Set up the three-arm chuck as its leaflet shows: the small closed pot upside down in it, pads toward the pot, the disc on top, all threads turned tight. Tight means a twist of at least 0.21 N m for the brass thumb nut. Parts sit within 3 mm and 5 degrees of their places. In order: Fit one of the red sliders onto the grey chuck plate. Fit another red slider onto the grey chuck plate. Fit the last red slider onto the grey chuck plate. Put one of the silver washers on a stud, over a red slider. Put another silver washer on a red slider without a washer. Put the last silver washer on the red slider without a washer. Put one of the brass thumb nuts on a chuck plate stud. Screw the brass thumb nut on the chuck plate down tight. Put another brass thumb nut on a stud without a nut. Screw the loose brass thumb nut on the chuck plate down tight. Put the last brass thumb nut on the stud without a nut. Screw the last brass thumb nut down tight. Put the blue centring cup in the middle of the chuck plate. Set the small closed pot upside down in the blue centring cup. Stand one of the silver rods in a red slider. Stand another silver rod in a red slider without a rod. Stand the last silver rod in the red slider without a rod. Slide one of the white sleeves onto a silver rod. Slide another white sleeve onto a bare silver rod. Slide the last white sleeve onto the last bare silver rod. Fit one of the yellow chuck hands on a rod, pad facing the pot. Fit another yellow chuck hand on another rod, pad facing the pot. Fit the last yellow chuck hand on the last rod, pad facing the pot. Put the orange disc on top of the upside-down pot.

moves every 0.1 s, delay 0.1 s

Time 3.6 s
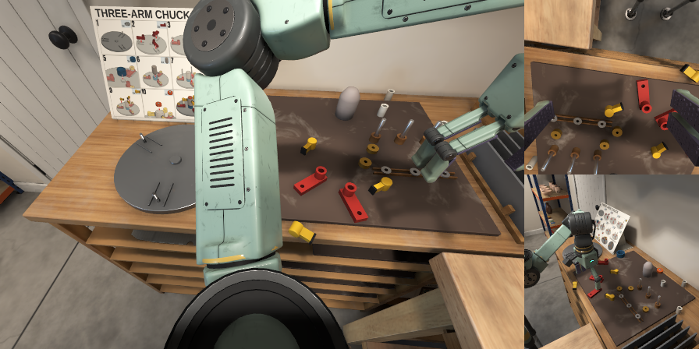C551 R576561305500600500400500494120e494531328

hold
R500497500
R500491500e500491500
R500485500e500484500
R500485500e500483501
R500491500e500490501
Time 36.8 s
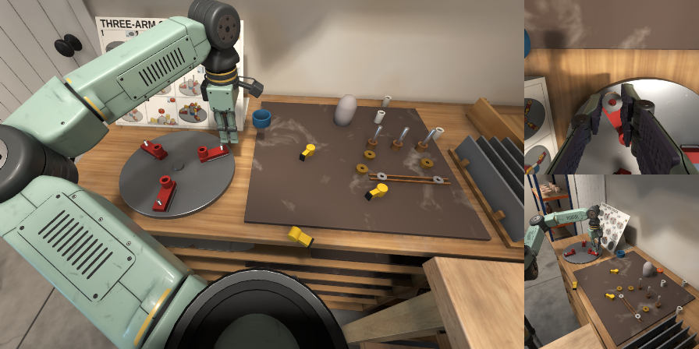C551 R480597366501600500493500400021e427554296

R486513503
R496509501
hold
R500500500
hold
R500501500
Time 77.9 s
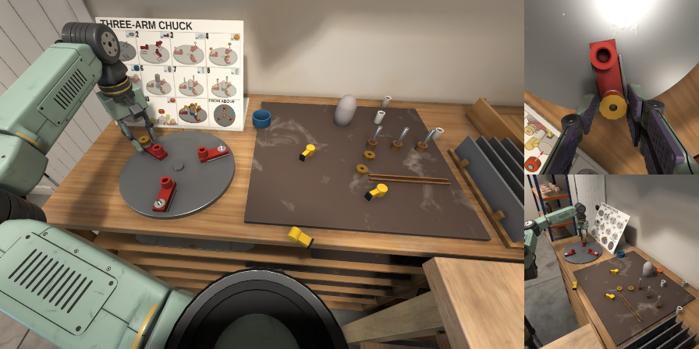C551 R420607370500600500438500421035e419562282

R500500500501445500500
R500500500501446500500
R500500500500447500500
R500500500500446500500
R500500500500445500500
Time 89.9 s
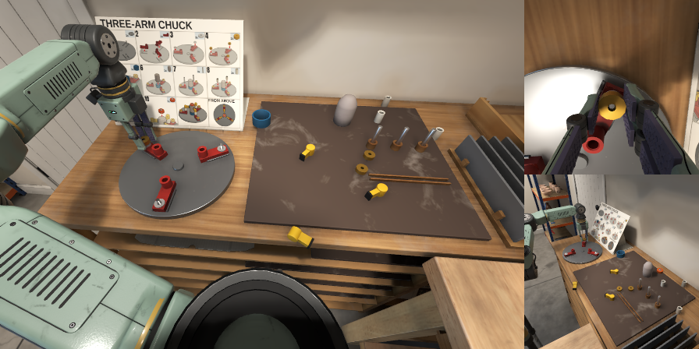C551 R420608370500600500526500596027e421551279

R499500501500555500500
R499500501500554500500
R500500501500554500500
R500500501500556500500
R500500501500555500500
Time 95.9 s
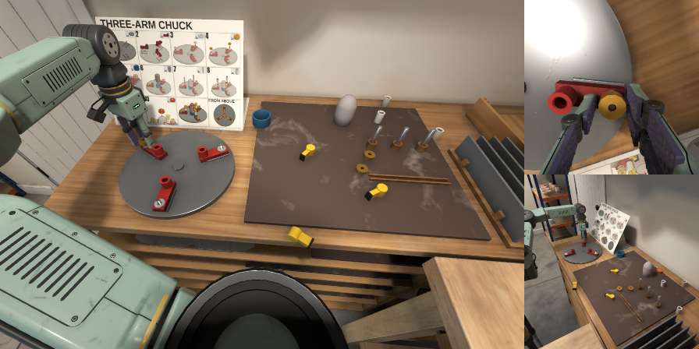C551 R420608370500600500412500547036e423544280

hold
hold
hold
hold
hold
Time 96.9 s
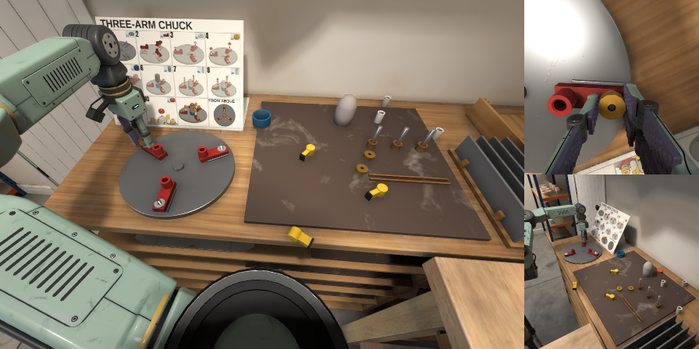C551 R420608370500600500417500556027e423545280

R500500500500553500500
R500500500500553500500
R500500500500554500500
R500500500500555500490
R500500500500556500500
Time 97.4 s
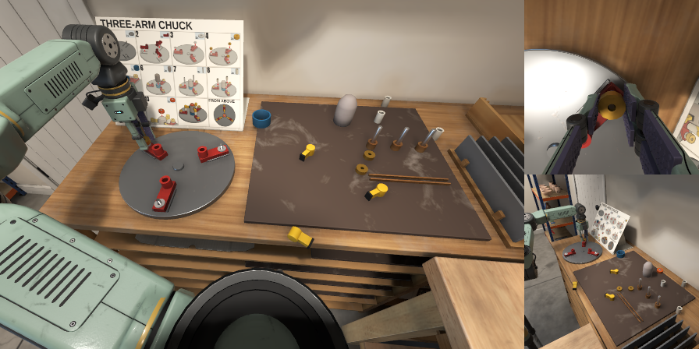C551 R420608370500600500496500600027e421550280

R499500500500554500500
R499500501500554500500
R499500501500554500500
R500500501500554500500
R500500501500554500500
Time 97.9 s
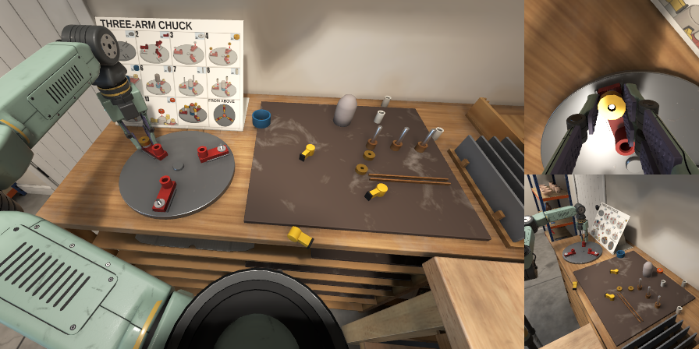C551 R420608370500600500584500554027e420554280

R500500501500554500500
R500500501500555500500
R500500501500556500500
R500500501500554500500
R500500501500554500500
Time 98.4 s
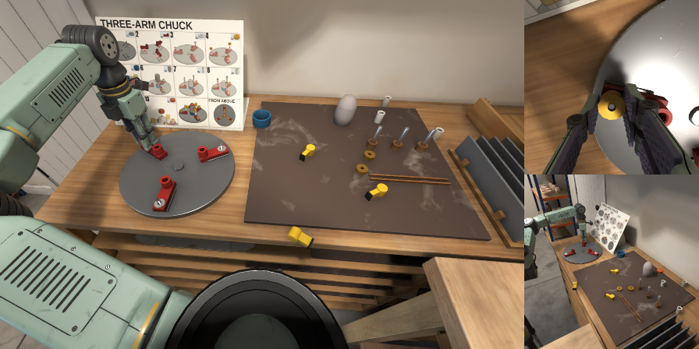C551 R420608370500600500590500456027e419558280

R500500501500555500500
R500500501500554500500
R501500501500554500500
R501500501500555500500
R501500501500555500500
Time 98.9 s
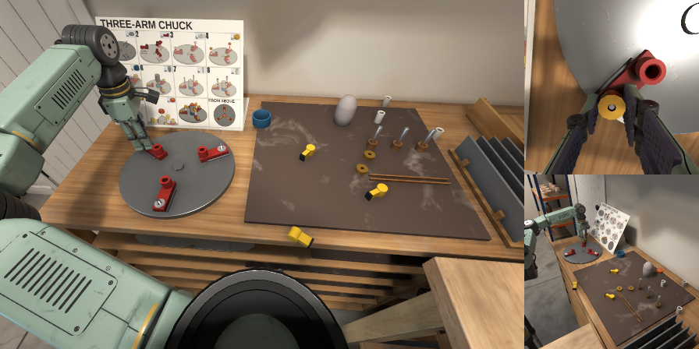C551 R420608370500600500509500400027e419561281

R501500501500554500500
R501500501500555500500
R501500500500554500500
R501500500500549500500
R501500500500541500500
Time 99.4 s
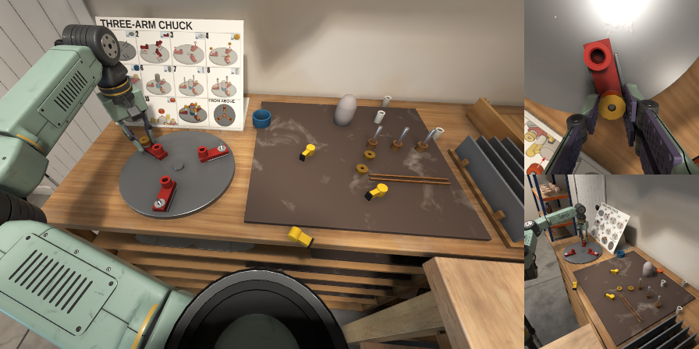C551 R420608370500600500420500440027e419563281

R501500500500524500500
hold
hold
hold
R500500500500500500510
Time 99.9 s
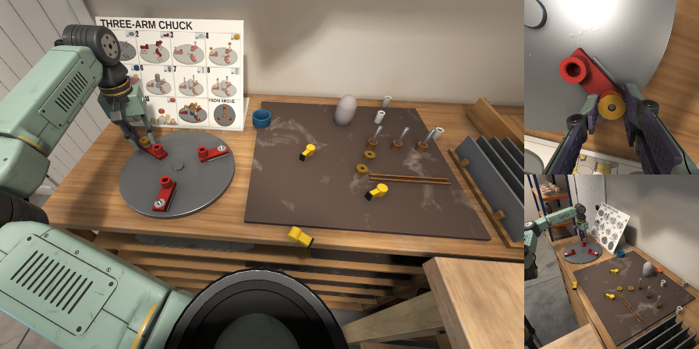C551 R420608370500600500403500476027e419563282

R500500500500500500508
hold
R500500500
R500500500500491500500
R500500500500476500500
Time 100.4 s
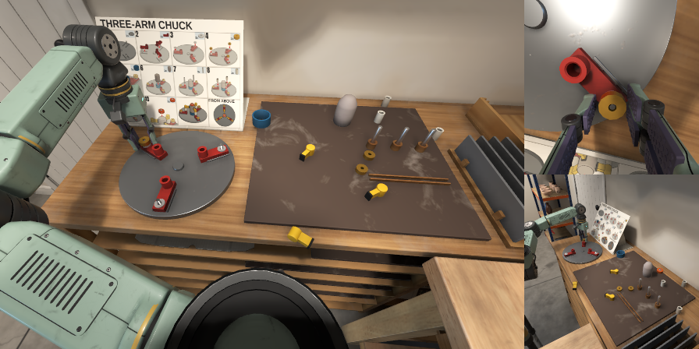C551 R420608370500600500403500474035e419563282

R500500500500462500500
R500500500500454500500
R499500500500449500500e500500499
R499500500500448500500
R500500500500448500500
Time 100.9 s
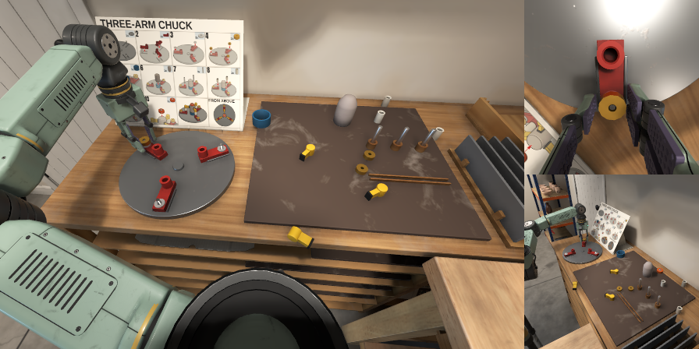C551 R420608370500600500450500413035e419562282

R500500500500448500500
R500500500501448500500
R500500500500448500500
R500500500500449500500
R500500501500448500500
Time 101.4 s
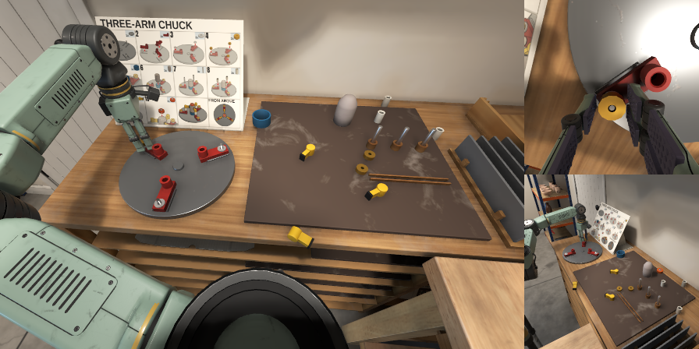C551 R420608370500600500544500410035e419560281

R499500500500449500500
R500499500500448500500
R500500499500448500500
R500500499500449500500
R500500500500449500500
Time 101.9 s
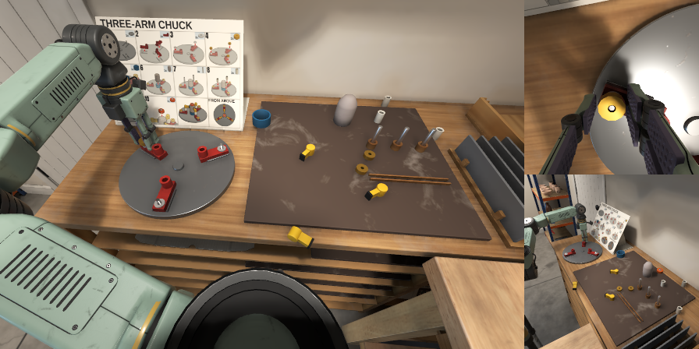C551 R420608370500600500599500486035e419557281

R500500500500448500500e500498498
R500500500500448500500
R500500500500448500500
R500500500500447500500
R500500500500448500500
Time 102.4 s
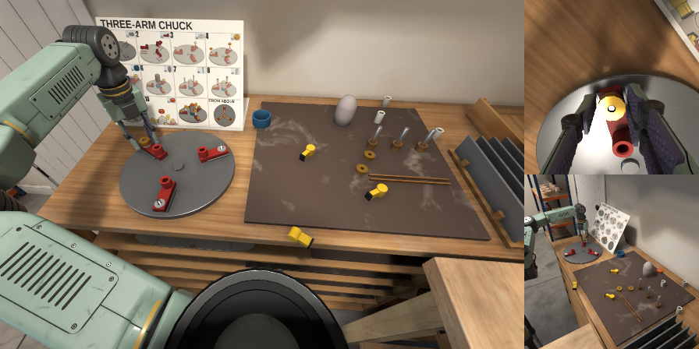C551 R420608370500600500567500574035e420555280

R500500499500448500500
R500499500500448500500
R500500500500448500500
R501500500500449500500
R501500500500452500500
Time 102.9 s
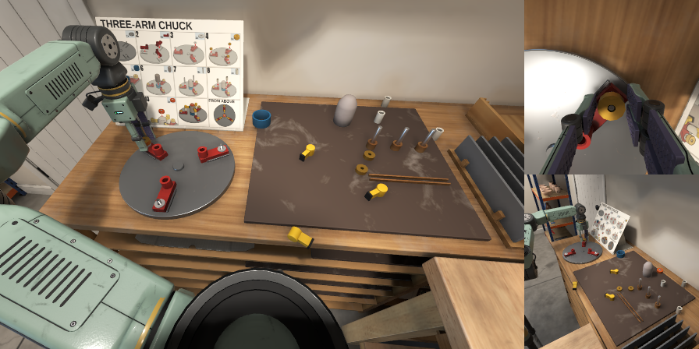C551 R420608370500600500476500597035e421550280

R500500500500457500500
R500500500500468500500
R500500500500485500500
hold
hold
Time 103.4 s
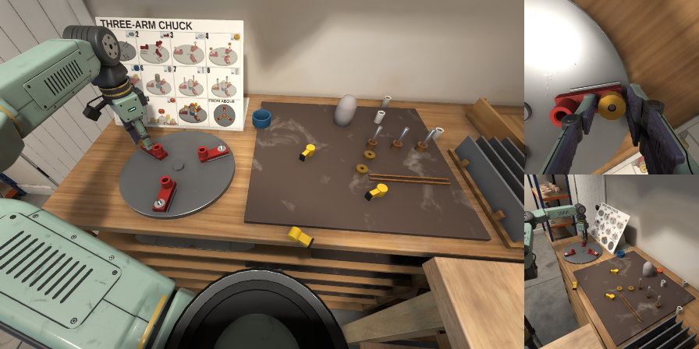C551 R420608370500600500428500569035e422547280

R500500500500501500484
hold
hold
hold
hold
